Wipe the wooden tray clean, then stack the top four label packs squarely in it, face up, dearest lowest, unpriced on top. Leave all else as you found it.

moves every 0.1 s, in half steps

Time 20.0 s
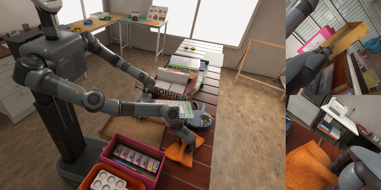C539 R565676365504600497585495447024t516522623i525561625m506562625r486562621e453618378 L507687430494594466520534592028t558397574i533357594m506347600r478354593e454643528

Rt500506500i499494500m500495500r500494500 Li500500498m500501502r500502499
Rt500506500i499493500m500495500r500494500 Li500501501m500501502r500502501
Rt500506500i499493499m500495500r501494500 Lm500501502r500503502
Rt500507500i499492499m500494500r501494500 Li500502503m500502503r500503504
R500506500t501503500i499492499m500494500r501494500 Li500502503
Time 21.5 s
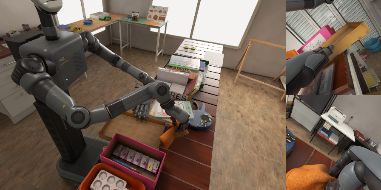C539 R549646371507600497587493452004t517530624i524551625m506551625r487548621e443624358 L507687430494594466520534592028t558397574i533357596m506348602r478354595e454643528

R415498535503486505500t504536484e450536460
R409502537501486506500m500488494 Li499504505
R406504539501486506500 Li499504504
R407504538503486505500 Lm500501501
R407504538503484505500
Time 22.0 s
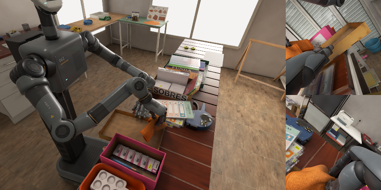C539 R524646380504600499593496463004t518530624i524551625m506550625r487548621e428635350 L507687429494594466519535592027t558397574i533358597m506349603r478354596e454642528

R410504539501484506500 Li500503504r501506506
R440502527501490506500 Li500502503
R477502511 L503512505i500503504
hold
Li499503504m500500501r501506506
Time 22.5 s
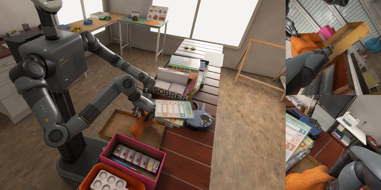C539 R513647385502600499595498469004t518530624i524551625m506550625r487548621e421639347 L507687429494594466520534592027t558397574i533357596m506348603r478355596e454642528

Lm500499500
hold
Li499506506m500501501r501506506
R505502502 Li499506506m500503504r501506506
Re502496495 Lm500503503
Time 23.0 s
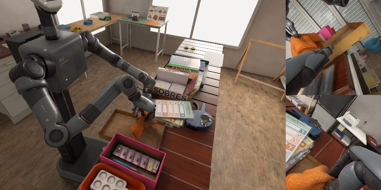C539 R513647385501600500595498469004t518530624i524551625m506550625r487548621e421639348 L507687429494594466520534592027t558397574i533358598m506347602r478357597e455642528

Li500503502m500502501r501505506
Li500502502m500502501
Li500502502m500499499
Li499503503m500500499
Li499503503
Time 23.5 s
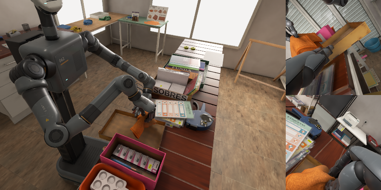C539 R513647385502600500595498469004t518530624i524551625m506550625r487548621e422638347 L507687429494594466520534592027t558397574i533358597m506348602r478355596e455643528

Lm500500499
Li500502503m500499500
Lm500500501
Lm500500501r501507508
hold
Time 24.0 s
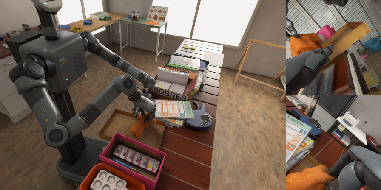C539 R513647385501600500595498469004t518530624i524551625m506550625r487548621e422639347 L507687429494594466520534592028t558397574i533357596m506347601r478355596e454643528

hold
hold
Lr501507507
hold
R512518497 L501516506
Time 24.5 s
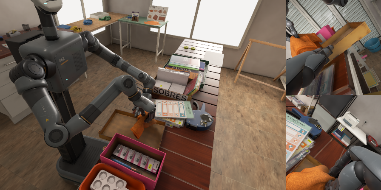C539 R514647385502600500595498469004t518530624i524551625m506550625r487548621e422639347 L507687429494594466520534592028t558397574i533357596m506347601r478355597e454643528

R527546491 L501522506r501507507
R530572492 L503524505
R520584495 Lr501508508
R508584498 Li499504505m500501501r501508509
R503576501
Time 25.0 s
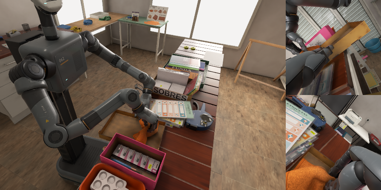C539 R518666383501600500595499469004t518530624i524551625m506550625r487548621e418642349 L507688429494593465520535591029t558397574i534356595m506346600r478355595e454643528

R503558501 Li499505506
R503542501 Lr501509510
R502526499 Lm500502502r501510510
R504512498 Li499506507r501510511
hold
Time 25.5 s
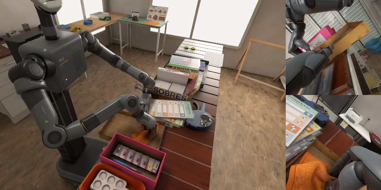C539 R518673384502600500595498469004t518530624i524551625m506550625r487548621e416645350 L507688429494593465520536591028t558397574i533356595m506347601r478355596e454643528

Lm500501502r501510511
Li499506507m500501502
Lr501510510
Lm500501501
R528506498e518490500 Li499505506m500502502
R564506495 L502522508i499506506m500501500r501510510
R572506507 Lm500501501
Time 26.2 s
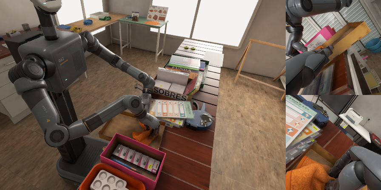C539 R524673383501600499595498469004t518530624i524551625m506550625r487548621e420643351 L506687429494593465519536591028t558397574i533357596m506348602r478356597e454643528

R548506530
R524504546 Lm500501501
R517504549 Lm500501501
R493506546
R455506540
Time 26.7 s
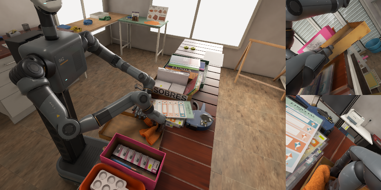C539 R530674393501600499595498469004t518530624i524551625m506550625r487548621e427642358 L507687429494593465520536591027t558397574i533358597m506348602r478356597e454643528

R426504531
R416504525e446524480
R415504521e445520478
R416506519
R416506523
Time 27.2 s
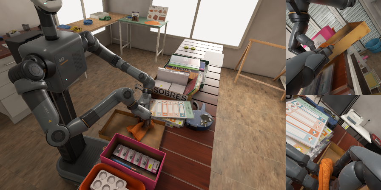C539 R509673398503600500595497469004t518531624i524551625m506550625r487548621e414648353 L506687429494593464520536591027t558397574i533358596m506348602r478356597e454643528

R416504529
R415504536 Lr501511510
R414506546e457514499 Li499505506
R416504556502496504500t503533485
R424504550 Lm500499500r501509509
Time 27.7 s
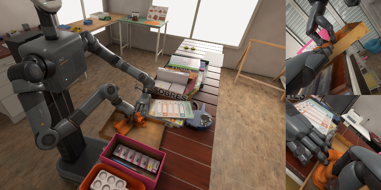C539 R487673406503600499595497468003t518533623i524554626m506552626r487548621e402653353 L506688429494593464521536591027t558397574i533357596m506348602r478357598e454643528

R426504545 Lm500499500
R423504537 Lm500499499
R433504504e454500482 Lm500502502r501509509
R454504456 Lm500504504r501508509
R469506422 Lm500501501
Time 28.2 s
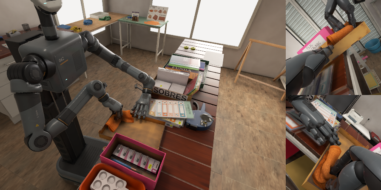C539 R469673409502600500595498469003t518533623i524554626m506552626r487548621e390653350 L506687429494593464521536591028t558397574i533358597m506346601r478357599e454643528

R473504411 Li499505505m500505505
R473504413 Lm500501500
R476502423e400492504 Lm500505504r501508508
R493504430e401534570 Li499503503m500500499
R532504447e466540563 Lm500504504
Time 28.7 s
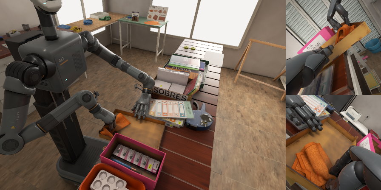C539 R464673388502600501595499469003t518533623i524554626m506552626r487548621e367650347 L506687429495593464521536591027t558397574i533359598m506347602r478358599e454643528

R568506461 Lm500500499r501507507
R587504464 Lm500504503
R589504468 Li499501502m500501498r501507506
R585504470 Lm500505502r501506506
R584504471 Lm500501497r501506506
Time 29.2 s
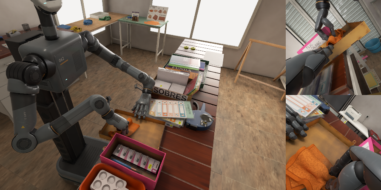C539 R483673380501600500595499469003t518533623i524554626m506551626r487547620e382654350 L506688429494593465520536591028t558397574i533356595m506349602r478356597e454643528

R585504470 Li499504505m500499498r501507507
R585504470 Li499505506m500497498
R586504467 Lm500497500
R585504468 Li499506507m500499501
R585504468e560482495
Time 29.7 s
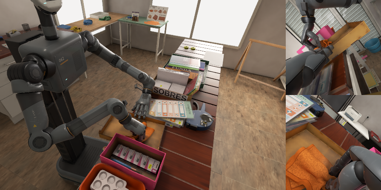C539 R505674373500600500595499469003t518533623i524554626m506551626r487546620e400652351 L506688429494594465520535591030t558397574i534355594m506346600r478356597e454643528

R585506468e561478497 Li499507507
R585506468 Li499506506m500501501
R572506474 Li499506507m500501501
R544506481 Li499506507r501508508
R521506498 Lm500501501
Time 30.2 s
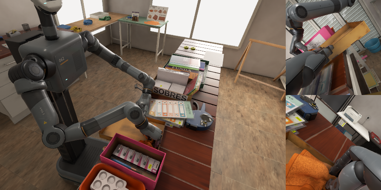C539 R523674367500600500595499469003t518533623i524554626m506551626r488546620e415647352 L506688429494594465520535591029t558397574i533356595m506347601r478356597e454643528

R515506526
R519506549 Lm500501501r501508509
R522506560 Lr501507508
R522506565
R522506567 Lr501507508
